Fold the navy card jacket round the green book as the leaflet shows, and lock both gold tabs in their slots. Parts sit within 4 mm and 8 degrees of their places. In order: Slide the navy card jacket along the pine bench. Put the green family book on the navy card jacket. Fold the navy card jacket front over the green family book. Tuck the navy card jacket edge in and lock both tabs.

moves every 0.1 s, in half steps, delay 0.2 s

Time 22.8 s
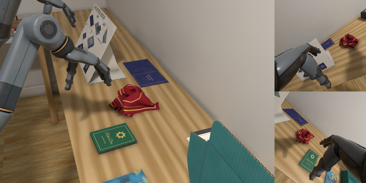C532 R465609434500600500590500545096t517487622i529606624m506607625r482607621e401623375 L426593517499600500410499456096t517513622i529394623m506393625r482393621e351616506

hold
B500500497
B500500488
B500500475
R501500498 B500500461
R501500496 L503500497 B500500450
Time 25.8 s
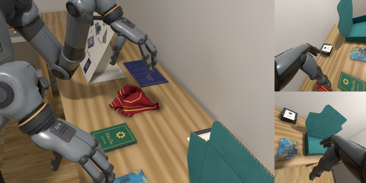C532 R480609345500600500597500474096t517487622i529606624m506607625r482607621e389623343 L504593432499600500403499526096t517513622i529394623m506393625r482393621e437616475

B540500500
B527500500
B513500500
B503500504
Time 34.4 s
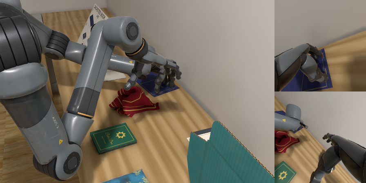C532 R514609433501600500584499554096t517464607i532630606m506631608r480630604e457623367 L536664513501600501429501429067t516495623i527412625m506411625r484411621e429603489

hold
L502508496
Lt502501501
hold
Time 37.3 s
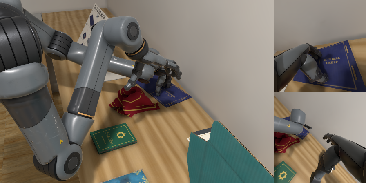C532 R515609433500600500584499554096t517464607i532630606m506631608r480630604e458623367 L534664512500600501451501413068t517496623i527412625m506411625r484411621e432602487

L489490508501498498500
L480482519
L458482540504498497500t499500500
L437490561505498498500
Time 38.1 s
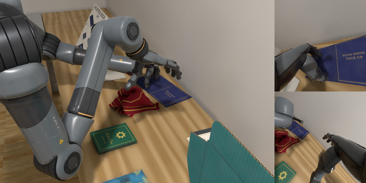C532 R515609434500600500584500554096t517464607i532630606m506631608r480630604e458623367 L517661529503600505454506411067t517495624i527412625m506411625r484411621e414607497

L442502556503498499500
L454508544504498497500
L475516524503498499500
L493522510
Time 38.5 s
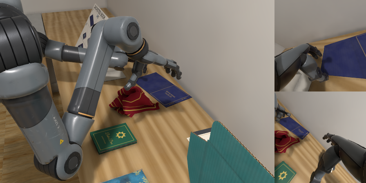C532 R515609434500600500584500554096t517464607i532630606m506631608r480630604e458623367 L506661540504600508455509411067t517495624i527412625m506411625r484411621e404608502

L509516509
L516506517
L523506522
L524506525t501497500
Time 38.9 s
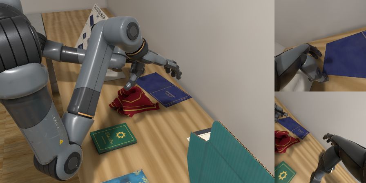C532 R515608433500600500584499554096t517464607i532630606m506631608r480630604e458623367 L505663544504600508456509411070t516498623i527412625m506411625r484411621e402608502

L524506525
L524504525t502495501
L520504523t502494501
L515504519
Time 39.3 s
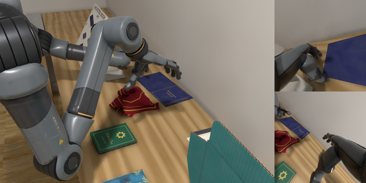C532 R514609433500600500584499554096t517464607i532630606m506631608r480630604e458623367 L510664549504600508456509411071t516499623i527412625m506411625r484411621e409606502

L510506511t502494500
L506506505
hold
Lt501495501
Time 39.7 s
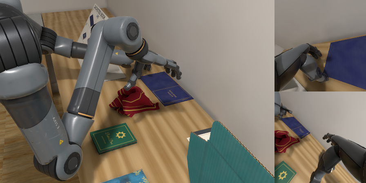C532 R515609433500600500584499554096t517464607i532630606m506631608r480630604e458623367 L513663552504600508456509411068t517496623i527412625m506411625r484411621e413604502

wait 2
L501490503501502503500t501496500
L505476504501504507500
L511474505500510513500t500501500
L516484503499516520500t499504500
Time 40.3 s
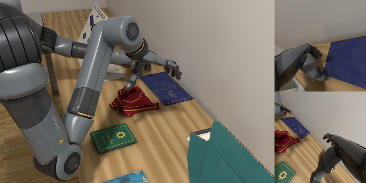C532 R515609433500600500584499554096t517464607i532630606m506631608r480630604e458623367 L513663552503600508455508411065t517493624i527412625m506411625r484411621e414603503

L516492503499516524500
L518494504499516524500
L517494506499518524500
L515496505498518521500
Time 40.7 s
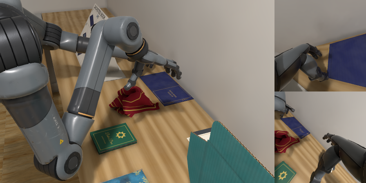C532 R515609433500600500584499554096t517464607i532630606m506631608r480630604e458623367 L515659553491599508446502416066t517494624i527412625m506411625r484411621e420599504

L512496503498512517500
L508496502501508512500
hold
L502498501499502502500
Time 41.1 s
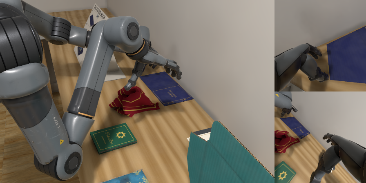C532 R515609434500600500584499554096t517464607i532630606m506631608r480630604e458623367 L518658554476597509437491423067t517495624i527412625m506411625r484411621e430593502

hold
hold
hold
L500500500t500501500i500499500m500501500
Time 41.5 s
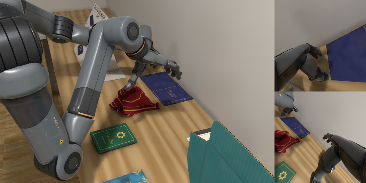C532 R515609433500600500584500554096t517464607i532630606m506631608r480630604e458623367 L519658554474596509436490424067t517495624i527412625m506411625r484411621e432591502

Lt500505500i501495501m500511498r501507499
Lt500511499i501489500m500533482r502527491
Lt500515498i501488499m500540464r503545468
Lt500513498i501489498m500530460r502538454
Lm500512473r501519462
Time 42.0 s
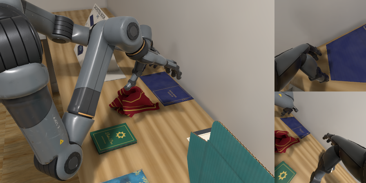C532 R515609433500600500584500554096t517464607i532630606m506631608r480630604e458623367 L519658554474596509436490424067t517500624i528405626m506427619r485423619e432591502

hold
Lm500501494r500501493
Lm500500496r500499495
Rt500505503i499495505m500494505r501495505 L500502500t500495502i499510502
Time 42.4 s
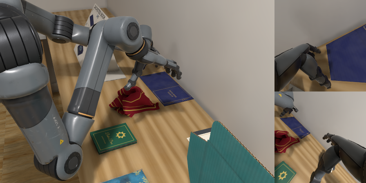C532 R515609433500600500584500554096t517464607i532630606m506631608r480630604e458623367 L519658554474596509436490424071t517513622i529395624m506456579r487460572e432591502

Rt500508507i499489509m500489509r501489509 L500506500t500489502i498516501
Rt500511509i499489510m500488510r501488509 L500508500t500489501i499515498
Rt500512508i499488509m500488509r501488509 L503510499t500490500i499511493
Rt500506504i500499500m500499500r500495504 L503510499t500491495i500505493
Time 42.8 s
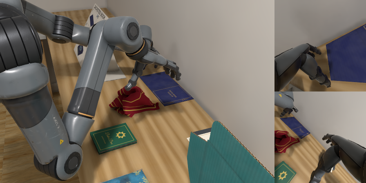C532 R515609433500600500584500554096t517468610i531625611m506625612r480625609e458623367 L519658554474596509436490424061t517508623i528405625m506456575r487460567e432591501

Rt500511505i500494502m500497500r500496503 L500510500t501488488i500504493
R499506502500496500500t500497498i500496502m500497502r500497502e503500488 L500510500t500493492i500504493
R496514505500488500500t500501500i500498502e511498468 L500510500t500496493
R491526505502478501500t500496497i500498501e508498455 L503510499t500499500i500502499
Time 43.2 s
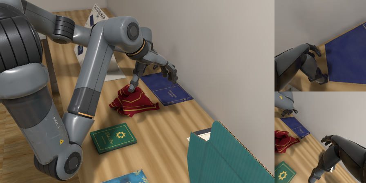C532 R515609433500600500584500554096t517479618i530616617m506617618r481615616e458623367 L519661554474596509436490424040t517493619i527417617m506456575r487460567e433591500

R488536507502470501500t500500499i500499501 L503508499t500493499i499506499m500500497r500500498
R487542509503464499500t500502501 L501508498t500499500i500501500m500500499r500500499
R486542511503462499500t500509503i500496502m500496501e479500470 L500508500t500496499i500504499m500500499r500500499
R486544511502464501500t500501501i500499500m500499500e477500478 L499508502t500494499i499506498m500500497r500500497
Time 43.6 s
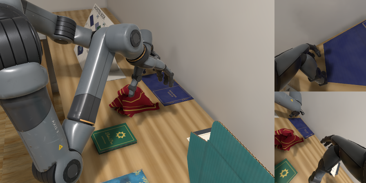C532 R513614435500600500575500566096t517479617i530612619m506614621r481612618e458622360 L519663554474596509436490424032t517487614i527422613m506456574r487459566e434591499

R486544511502464501500t500499500i500501500e484498479 L500506500t500493499
R485542508503464499500 L501506498t500504497i501494500m500500502r500500502
R482540505503464499500m500501500 L501508498i501492501
R479538501502464501500 L500506500
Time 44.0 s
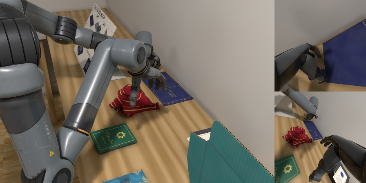C532 R510623437500600501554499584096t517482619i530611620m506612621r481612618e454622354 L519664554474596509436490424022t517481612i526428611m506456571r487459563e435591498

R476538499502462501500 L500506500
R474536499502462501500 L501506494t500501500
R474534494502464501500 L506502483
R471532491502464501500 L512502470498500499500
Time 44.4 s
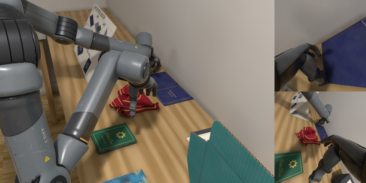C532 R506632438500600502528498596096t517481619i530612620m506613621r481612618e454621347 L519666554474596509436490424032t517487610i527420612m506456575r487459567e437591497

R468530489502464501500 L515502460497500496500
R467530486500464500500 L517502455497500496500
R465528485500464500500 L517502455497500496500
R463528484502464501500e499492479 L517500455
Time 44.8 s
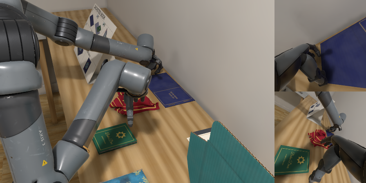C532 R499639437499600503501497600096t517481619i530612620m506613621r481612618e455619341 L522666548475597508436490424033t517487610i527420611m506456575r487459567e436592496

R461532484502464501500 L515500460496500498500
R456540485502466501500 L509498473i500499500e497500501
R451550487500472500500 L500494491
R453550491500480500500 L493488505
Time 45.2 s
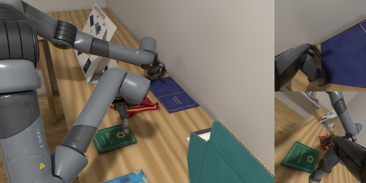C532 R491646433498600503473496596096t517481619i530612620m506613621r481612618e455617336 L525666539477597507435490424033t517487610i527420611m506456575r487459567e436594494

R463540493 L488480506
R477526498 L491478500
R489512499
L499496497
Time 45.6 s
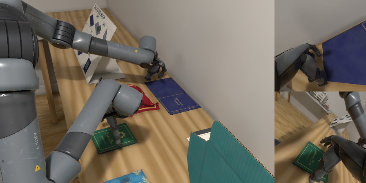C532 R482656431498600503459496591096t517481619i530612620m506613621r481612618e452616332 L525664538477597506435490424033t517487610i527420611m506456575r487459567e433595496

hold
R502500501 L500500500
hold
R500500500
